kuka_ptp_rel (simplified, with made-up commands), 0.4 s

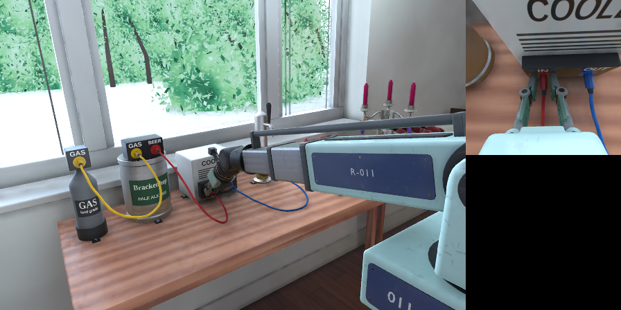R joints 91 78 101 108 1 -32 -2, 44 -819 833, 0 -72 -69, -100 -1 1, 22. Torso joints 639. Base. Camera 502 115 1269, -49 -82 -29, -85 52 -5

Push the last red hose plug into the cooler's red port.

PTP_REL {A1 0.01, A2 -0.80, A3 -10.7, A4 -10.7, A5 0.04, A6 0.85, A7 -0.05}
GRIP(22.2)
